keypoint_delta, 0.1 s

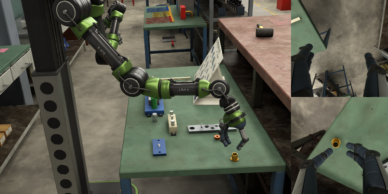R 302 754 1151, -1 100 1, -70 -1 71, 34, tips 0 -26 145, 12 25 146, -12 25 146. L -268 567 2187, -6 99 15, -91 -12 40, 126, tips 0 75 145, 12 -74 147, -12 -74 147. Base. Camera 822, -3 41 91, 100 6 0

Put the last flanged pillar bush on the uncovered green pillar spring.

R500505494500500498501501498t500500500i500500500m500500500 L500500501500501499500500499 B500500500
